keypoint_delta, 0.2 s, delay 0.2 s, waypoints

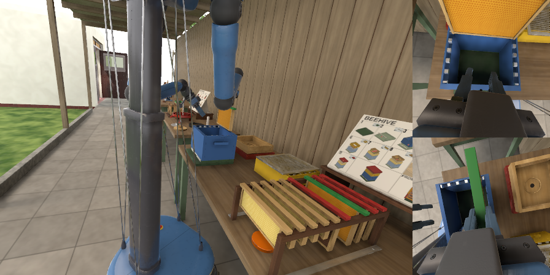R 150 156 1298, -14 91 38, 94 0 33, 20. L -7 218 1261, 63 77 14, 22 0 -98, 36. Base. Camera 1227, 3 29 96, 100 -9 0

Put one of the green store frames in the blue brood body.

R497602500521501507484501493 L500501499499500501498500501 B500500500
